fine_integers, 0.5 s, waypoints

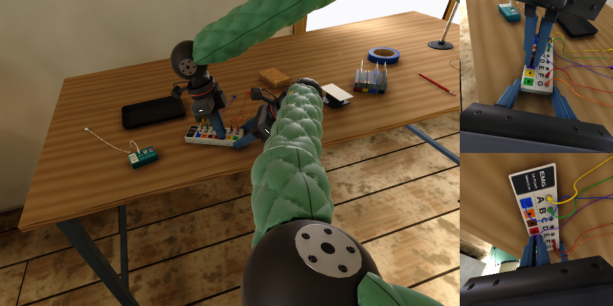R 845 -442 40, -26 -4 -97, 14 -99 0, 5. L 796 -466 15, 76 6 -65, 8 -100 0, 60. Camera 582 124 500, 30 -69 -65, -94 -33 -8
84535,-44211,3969,30867,2155,-4051,454,79605,-46551,1539,-28207,-1164,-12985,5985

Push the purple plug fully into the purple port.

84462,-44067,3839,30884,2155,-4034,1954,79605,-46460,1437,-28213,-1144,-12983,4599
